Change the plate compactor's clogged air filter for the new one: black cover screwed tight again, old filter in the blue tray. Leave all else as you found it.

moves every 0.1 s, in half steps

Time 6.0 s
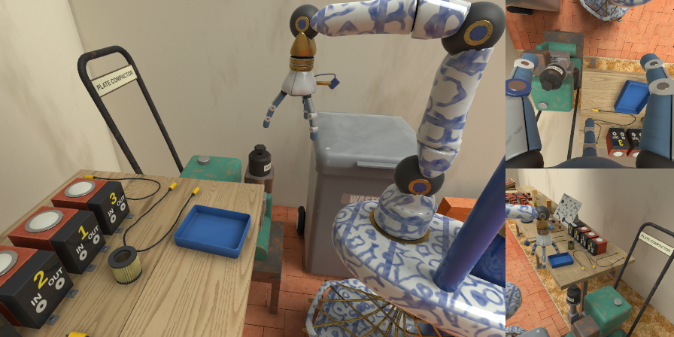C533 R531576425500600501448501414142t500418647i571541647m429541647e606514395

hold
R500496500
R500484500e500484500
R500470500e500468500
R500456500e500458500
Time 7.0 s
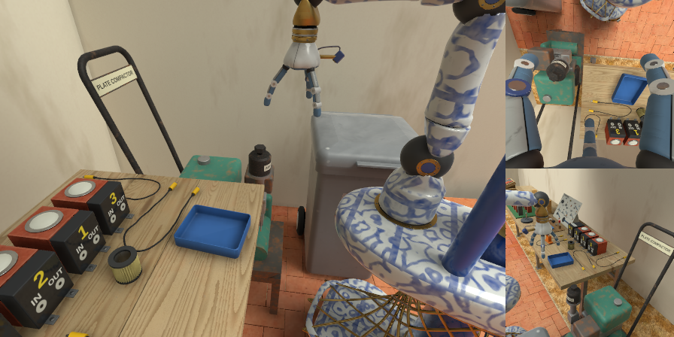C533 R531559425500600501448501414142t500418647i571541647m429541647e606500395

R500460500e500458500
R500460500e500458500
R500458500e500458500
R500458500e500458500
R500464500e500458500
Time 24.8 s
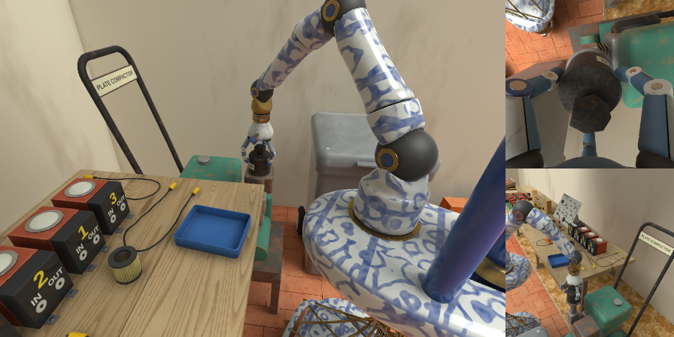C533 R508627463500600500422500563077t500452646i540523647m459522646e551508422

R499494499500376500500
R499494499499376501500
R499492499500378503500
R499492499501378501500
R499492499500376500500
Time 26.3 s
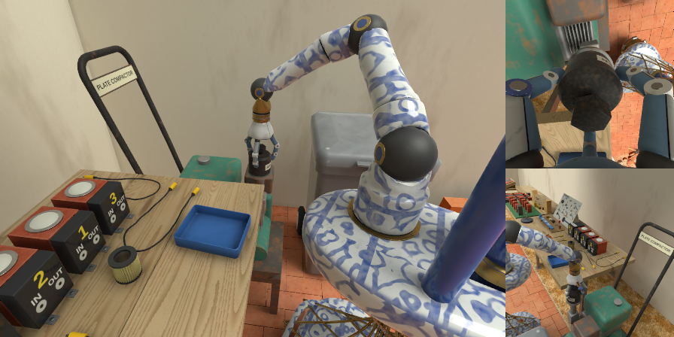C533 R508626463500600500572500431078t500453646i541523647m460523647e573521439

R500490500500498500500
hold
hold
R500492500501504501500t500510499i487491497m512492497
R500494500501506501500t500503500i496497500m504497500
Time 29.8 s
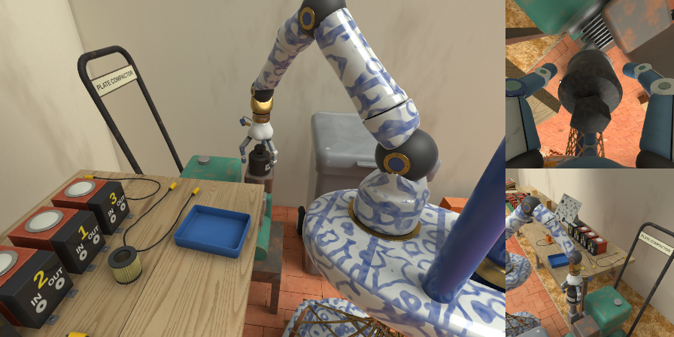C533 R508626463499600500598501519101t500442647i551529647m449529646e536509410

R501500499499622499500
R500500500501618499500
R499498501501600499500
R500500500500576500500
R500500500500544500500
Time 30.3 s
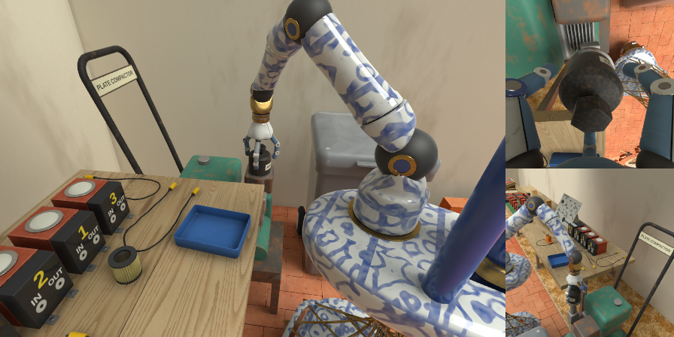C533 R508626463500600500572500431101t500442647i551529647m449529646e528511404

hold
hold
hold
Rt500506500i495497500m505497500
Rt500512500i490495500m510494500
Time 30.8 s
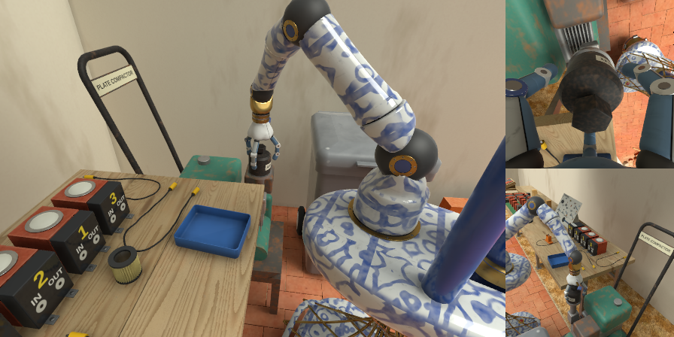C533 R507626463500600501567500426095t500445647i549528646m451528646e528511403

Rt500512500i489494500m511494500
Ri489494500m510494500
Ri499500500m504497500
Ri496498500m504498500
Rt500508499i489494499m511494499
Rt500513498i482489497m517490497
R500500500500484500500t500513497i481489496m518490496
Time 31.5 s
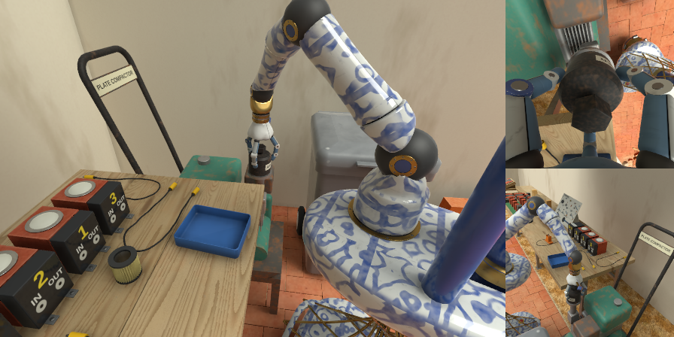C533 R508626462500600501568500427078t500454647i541524647m459523647e528511403

R500498500500456500500e516492515
R500498500500424500500
R500498500500398500500i483490496
R500498500500382500500
R500498500500378500500
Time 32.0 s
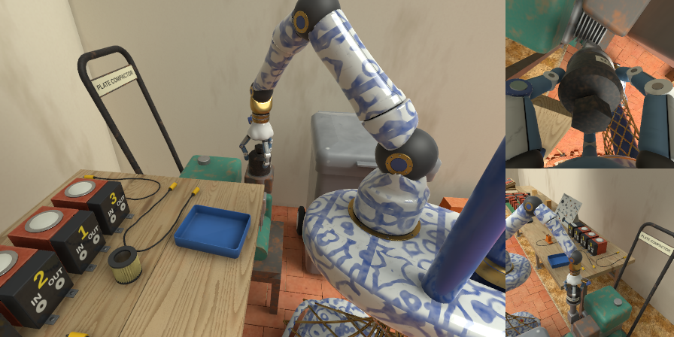C533 R508626462501600500600499501077t500454646i541524647m459523646e533509408

R501496501500378503500
R501496501500376503500
R499496501501376501500
R499496501501376501500
R499496501501378501500
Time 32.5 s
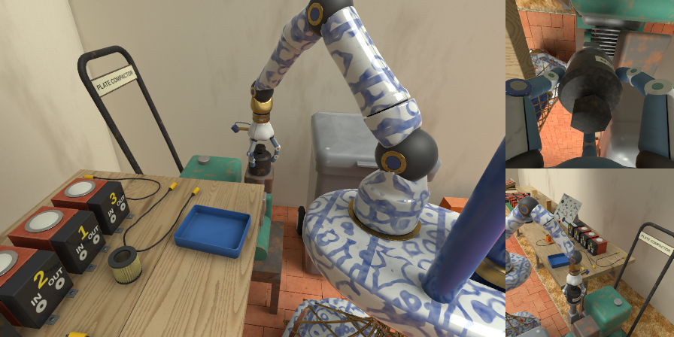C533 R508626462500600500543500590077t500454646i540524646m459523646e541508414

R499496501500378500500
R499494501500378500500e537500528
R499494501500376503500
R499494501500376503500
R499494501500378503500
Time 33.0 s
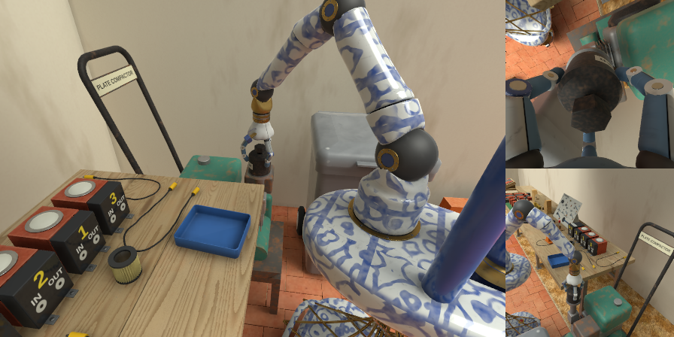C533 R508626463500600500438500578077t500453646i541523646m459522646e550508420

R497494500500378500500
R499494501500376500500
R499494499500376503500
R500492500500376503500
R500492500500378500500
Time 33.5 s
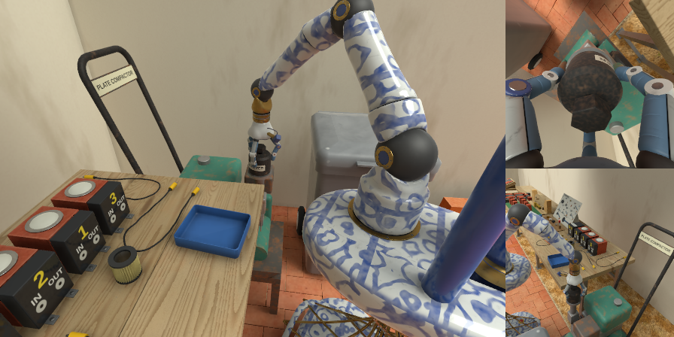C533 R508626463500600500403501478077t500453646i541523647m459523646e557510426

R499492499500378500500
R500492500500378503500
R500492500500376503500e538518526
R500492500500376500500e537520528
R500492500500378500500
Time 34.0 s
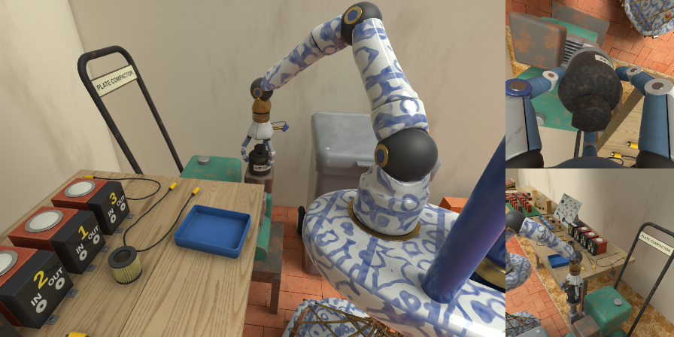C533 R508626463501600500478500403077t500454646i541523647m460523646e565515433

R500492500501378501500
R500490500500378503500t500513498i483489496
R501490499499386501500
R501490501500406500500
R501490501501436501500
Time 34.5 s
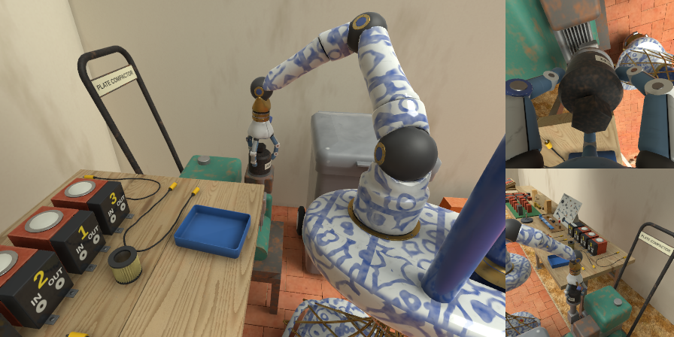C533 R508625463500600500568500427077t500454646i541523646m459524646e572520438

hold
hold
R501500499500500500500
R501500499
hold
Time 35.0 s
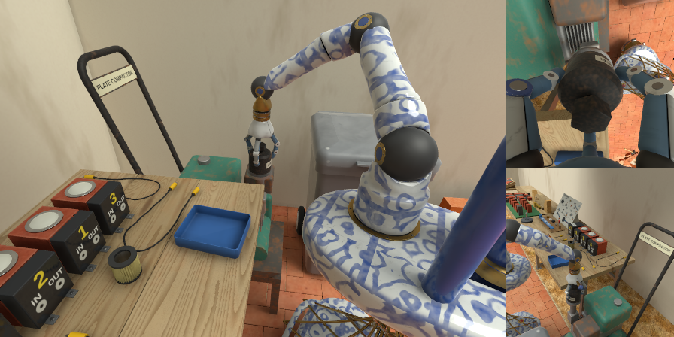C533 R508625463500600501573501432077t500454646i541523646m460523646e573520438

R500494500
R500484500
R500468500
R500448500
R501428499i484492497m516487496
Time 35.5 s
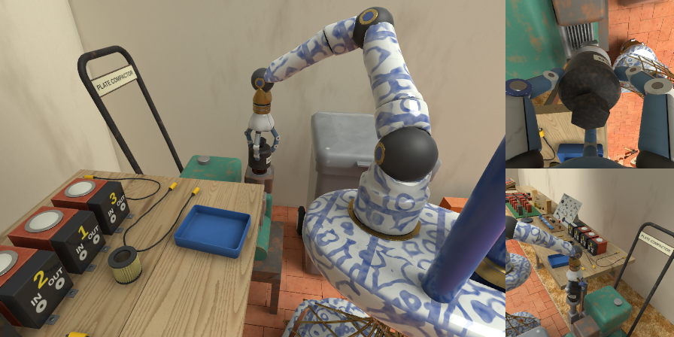C533 R508617463500600501573501431077t500453646i541521646m460525646e575517436

R498416496e517470478
R496418486i484493497m515486496
R491432471
R483454447
R476476425
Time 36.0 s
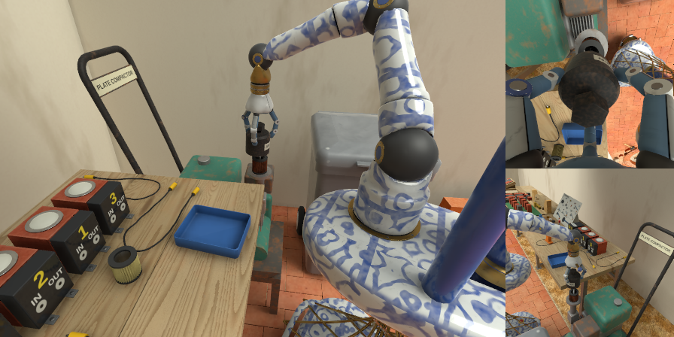C533 R505600455500600501573501431077t500453646i539522646m459524646e577508429

R468490404
R464498387i486492497m516486496
R464502384
R467508393
R473522411
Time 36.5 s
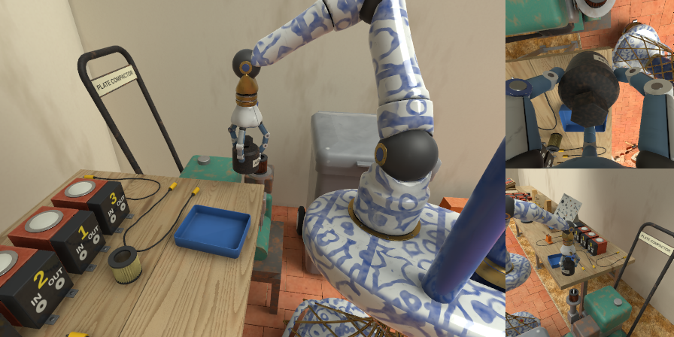C533 R496601427500600501573501431077t500453646i539522646m459524646e569502420

R478540429
R485558451497500500500
R492570474
R497568489m516485496
R500558494
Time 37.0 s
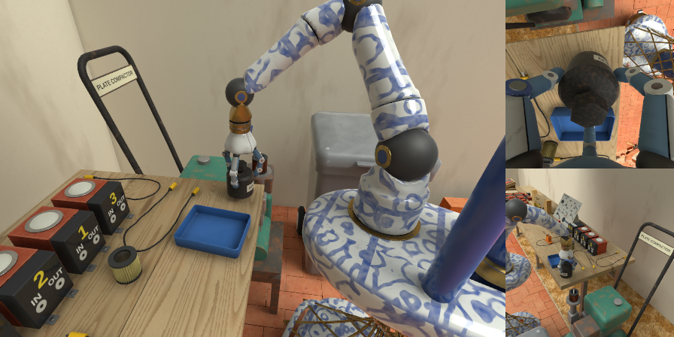C533 R492617418500600500573500431077t500453646i539522646m458523646e559506422

R501544499
R501530501e489518515
R501516501500500500500
Ri486492498m519491497
hold
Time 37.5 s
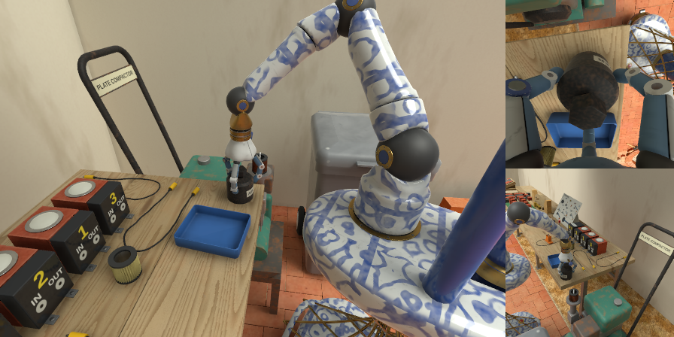C533 R492621418499600500573501431077t500452646i538522645m458523646e557509425

hold
Rt500511499i489494499m514493498
Rt500503500i496498500m505497500
R500512503t500499500i499500500m499499500
R500508503t500498500i501500500m499500500
R500494500t500498500i501501500m498500500
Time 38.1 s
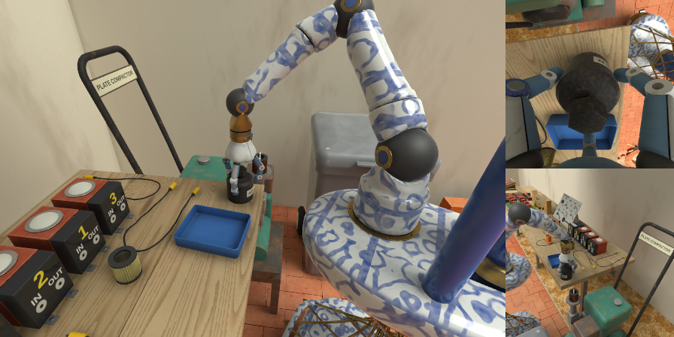C533 R492622418500600500573500431080t500451646i539523645m456524646e556509425

R500480500t500498500i502501500m498501500
R500458500t500495500i506504500m495502500
R500440503t500491501i510506501m493505501
R503428508t500493501i509505501m495504501
R507428519
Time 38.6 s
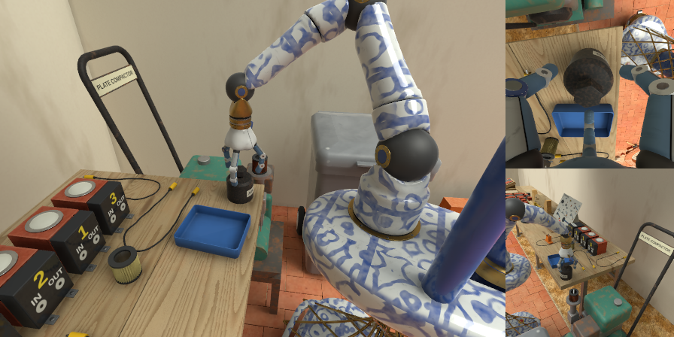C533 R493610419500600500573501431098t500442647i548528646m450528647e562504421

R513440539
R519460560
R527480584
R532494602
R536498613
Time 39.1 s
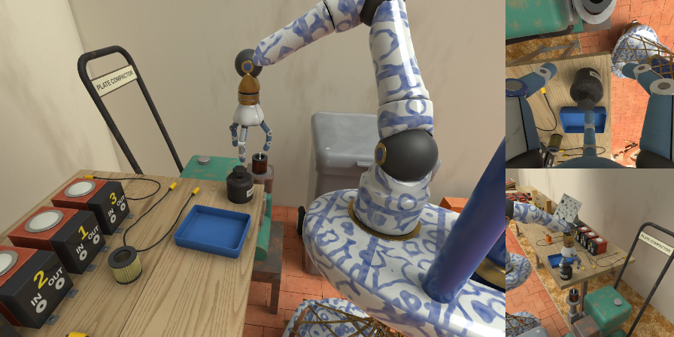C533 R499601436500600500573500431100t500441647i550529647m450529647e571504423

R536502613
R531512600
R526524585
R519536563
R515544540
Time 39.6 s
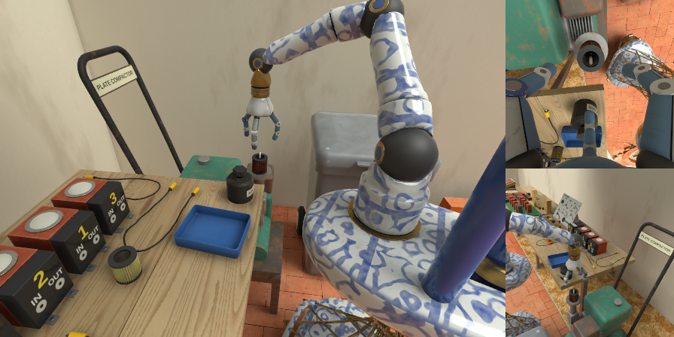C533 R507606460500600499573499431100t500441647i550529647m450529647e576511432

R507542519
R502534507
R499520501
R500506500
R500500500501500501500
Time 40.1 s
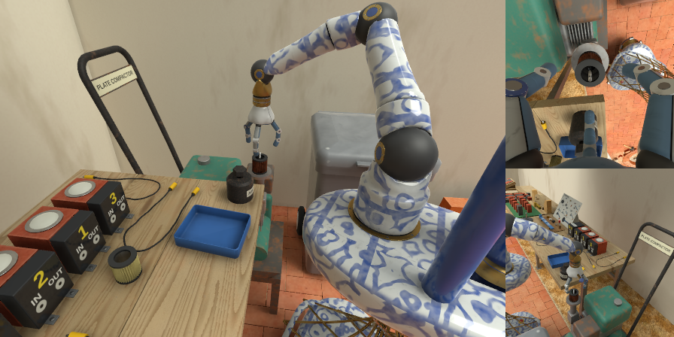C533 R508613463500600500573500431100t500441647i550529647m450529647e575515435

hold
hold
R500514500t500504500i497499500m502499500
R500530500t500509500i493496500m507496500e498518514
R499550499t500512500i489494500m510495500
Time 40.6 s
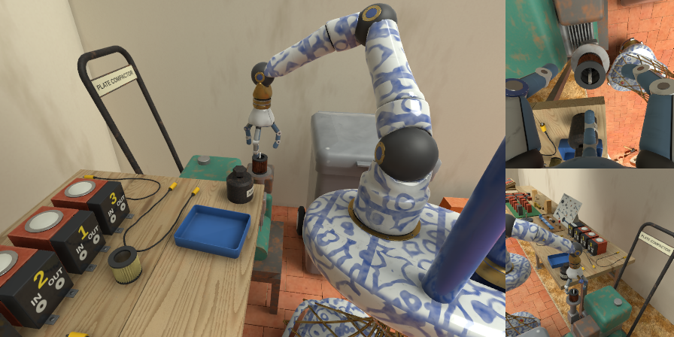C533 R508616463500600500573500431094t500445647i547528647m451528647e575516436

R500562500i490494500m510495500
R500556500t500506500i490494500m510494500
R500538500t500507500i490494500m510494500
R500520500t500511500i490494500m510494500
Rt500512500i490494500m511494500
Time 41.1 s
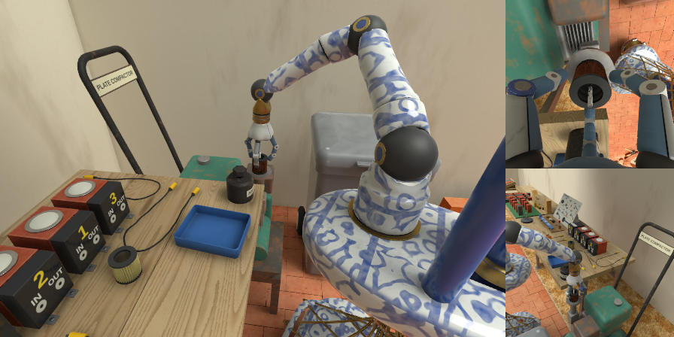C533 R508628463500600500573500432062t500459647i532519647m466519647e573522440

Rt500512500i496497500m505497500
Rt500506500i500500499m500500499
Rt500503499i496498499m505498499
Rt500505498i491495497m510494497
Rt500508497i486492496m514491496
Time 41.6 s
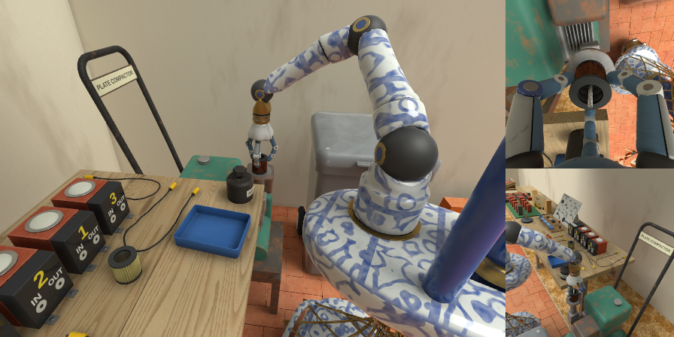C533 R508628463500600500573500432053t500467647i530517647m470518647e573522440

Rt500509497i486492496
Ri486493496
Rm513493496
R500498500i487494496
R500490500
R501476499
R501456499
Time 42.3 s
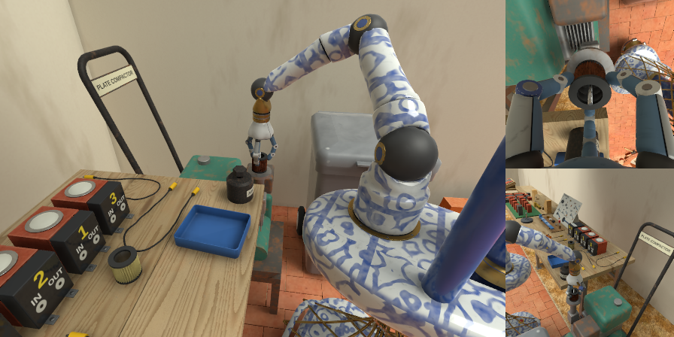C533 R508626463500600500573500431051t500467647i529517646m470517647e573521439

R500434500
R500412500
R499398499
R497396492
R493406481m514494496
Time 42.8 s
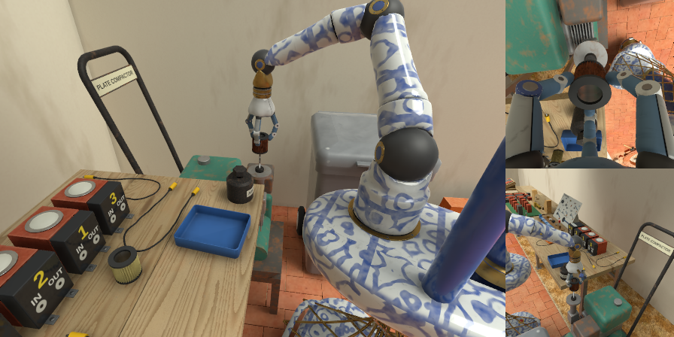C533 R508603462500600501573501431051t500467647i529517646m470517647e577510431

R487428461e503472470
R478448440
R470472414
R463488394
R460498380
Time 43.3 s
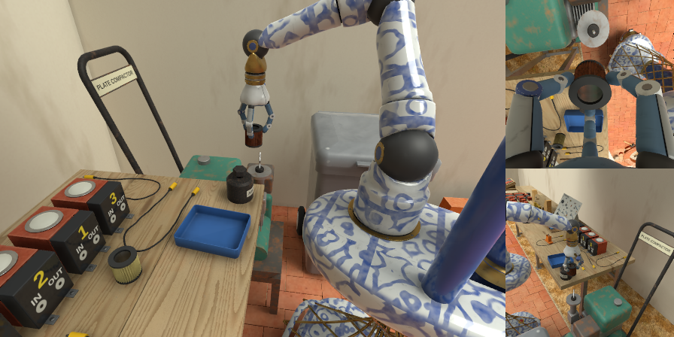C533 R501591444500600501573501431051t500467647i529517647m470517647e575502422

R458498376
R458500373
R457500375
R457500375
R457498375
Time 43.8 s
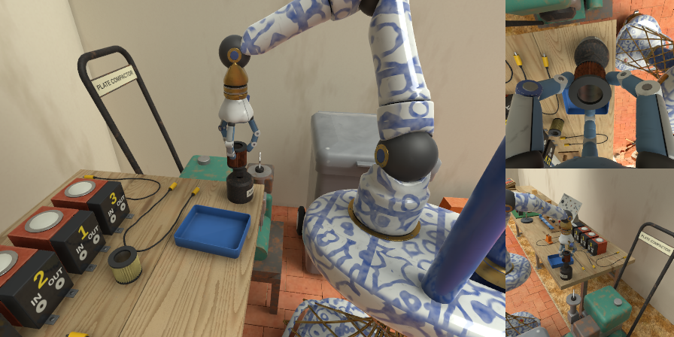C533 R489591412500600501573501431051t500467647i529517647m470517647e564497412

R458502373497500500500
R458508379
R463524394499500499500e436516488
R470542411
R477564433
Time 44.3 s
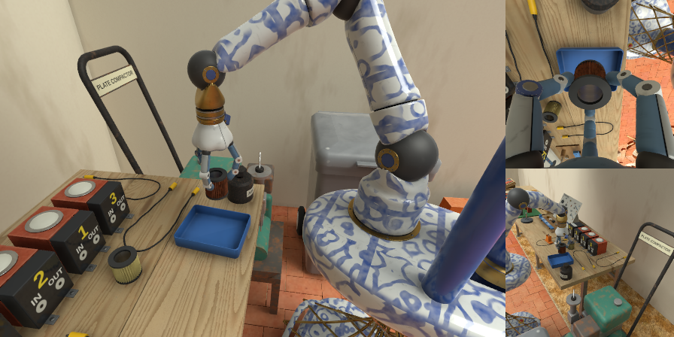C533 R478596383501600501573500431051t500467647i529517647m470517647e548499406

R483580453
R493584475
R498580490
R500568497
R500554500i487495496m514494496
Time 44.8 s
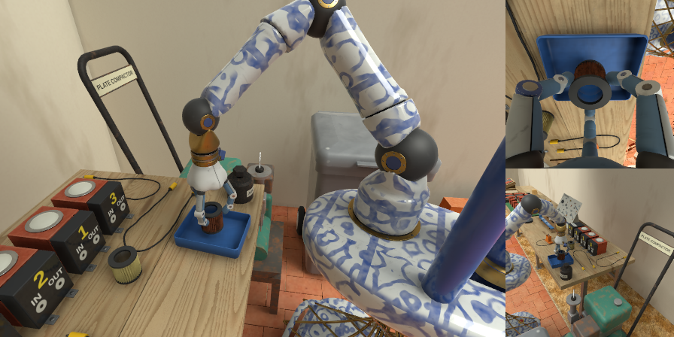C533 R475617376500600500573500431051t500467647i529517647m470517647e534508407

R501536501
R501522501
R500510500
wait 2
Rt500504499i493497498m507497498
Rt500499500i499500500m500499500
R500500503i501500500m499500500
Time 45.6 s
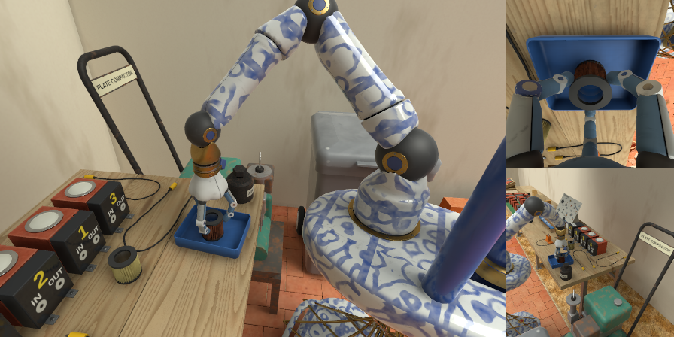C533 R475622376500600500573500431053t500466647i530518647m470518647e532510407

R500498503t500498500i501501500m499501500
R500490500t500498500i502501500m499501500
R500480500t500497500i502501500m498502500
R500460500t500492500i507504500m493504500
R499444499t500487500i511506500m489506500
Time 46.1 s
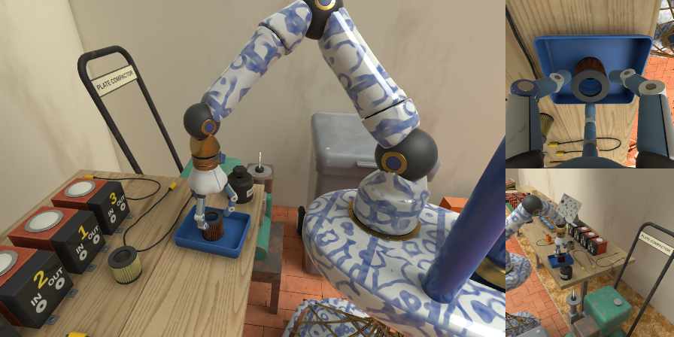C533 R475616376500600500573500431064t500460647i535520647m465521647e534508407

R493440493t500484500i515508500m486508500
R481446485t500485500i513507500m487507500
R460464472
R444484460
R424498447
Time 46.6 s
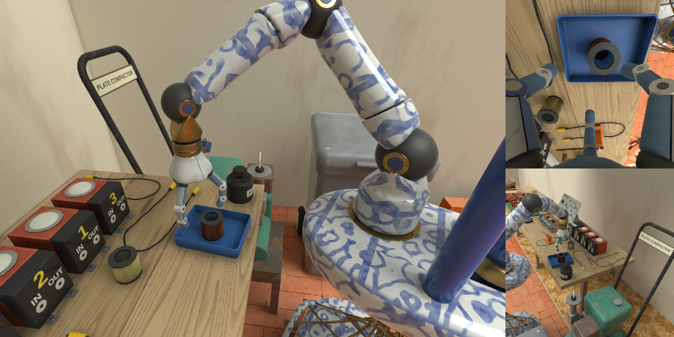C533 R466606370500600500573500431097t500443647i549528647m451529647e533507404

R410502435
R404504430
R406506431e422566452
R415506439
R424504447
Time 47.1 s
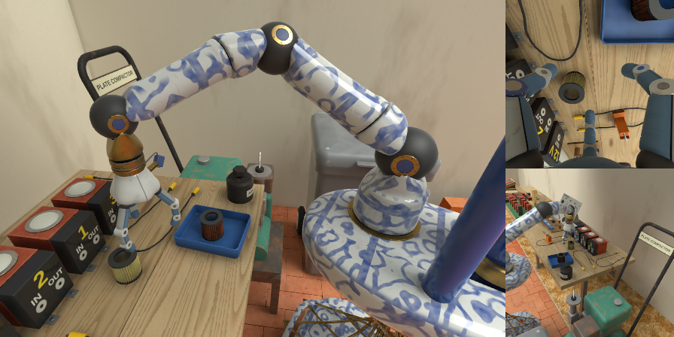C533 R442608354501600501573500431098t500443647i549528647m451529647e512523392

R435502455
R447504463
R457502473
R469502480499500501500
R485500489
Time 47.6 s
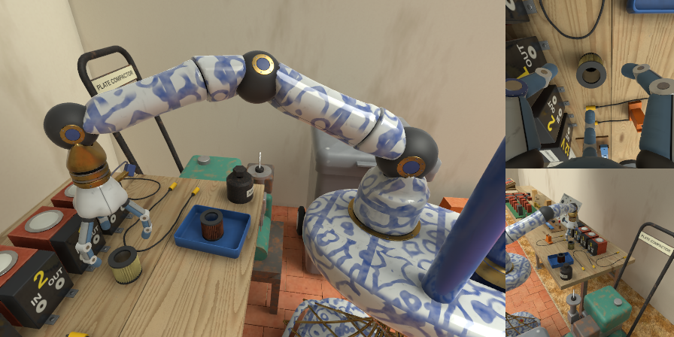C533 R430608346501600500573500431098t500443647i549528647m451529647e503534380

R496500496
hold
hold
R501510501t500507500i495498500m504497500
R503522500t500512500i490495500m509495500
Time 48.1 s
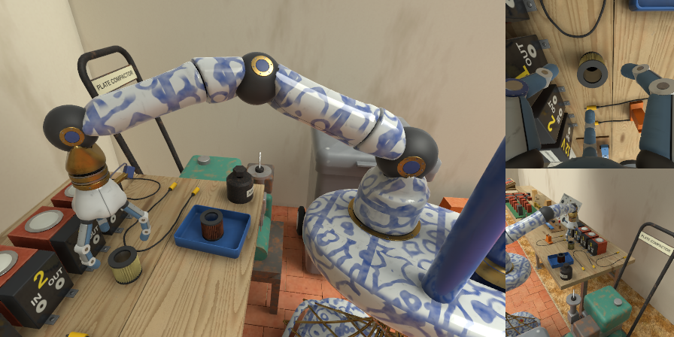C533 R430610346500600500573500431093t500446647i547527647m452528647e503534380

R504542498t500512500i490494500m509494500
R505558497t500509500i490494500m510494500
R504562498t500510500i490494500m510494500
R503556500t500512500i489494500m510494500
R500542500t500512500i489494500m511494500
